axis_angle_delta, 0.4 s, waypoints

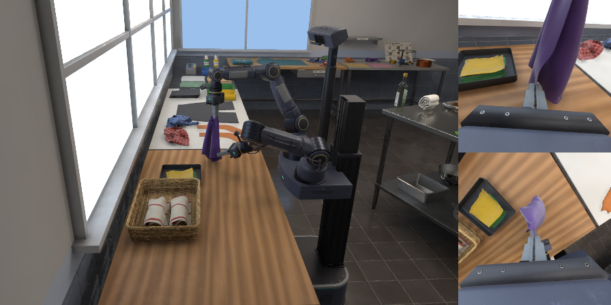R 528 -134 293, -1 0 -100, -59 -81 1, 2. L 506 -98 83, 85 -32 -41, -35 -94 0, 2. Base. Camera 616 1813 905, -8 -92 -39, -100 8 2

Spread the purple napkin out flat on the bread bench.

right position: 0.1 1.3 0.5; rotation: 0.01 -0.07 -1.00 5.9; gripper: 0.4
left position: -3.3 1.3 2.3; rotation: 0.33 0.87 0.37 7.5; gripper: 0.0
